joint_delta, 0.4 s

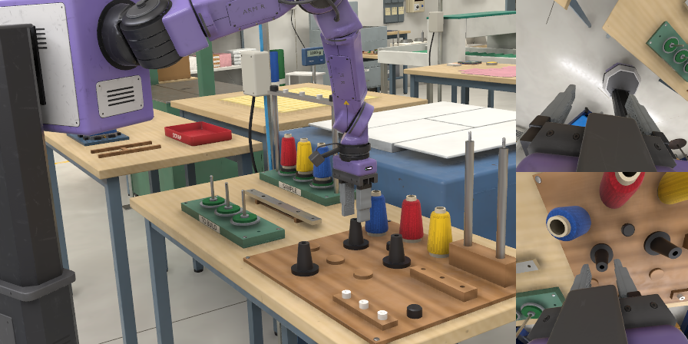R joints 119 48 8 96 -53 -38 53, 446 -420 76, 0 0 -100, -42 -91 0, 44. L joints 170 87 25 131 -34 -124 86, 360 330 364, 0 0 -100, 0 -100 0, 94. Torso joints 839. Base. Camera -784 -1088 534, 77 58 -25, 59 -81 -6

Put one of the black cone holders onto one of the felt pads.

R416481528454498545484500 L502504500501501496503500 B500500500
